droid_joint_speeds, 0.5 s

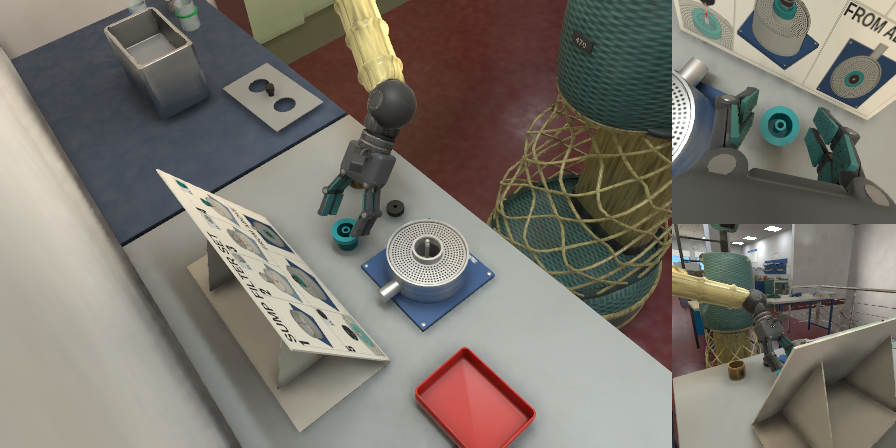R joints 99 23 74 106 -125 -57 -107, 799 135 80, 59 29 -76, 44 -90 -1, 72. Torso joints 572. Camera 958 750 875, -14 -60 -79, -93 36 -11

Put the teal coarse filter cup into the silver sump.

[-0.03, -0.03, -0.03, -0.05, -0.04, 0.04, 0.01, 0.35, 0.000]
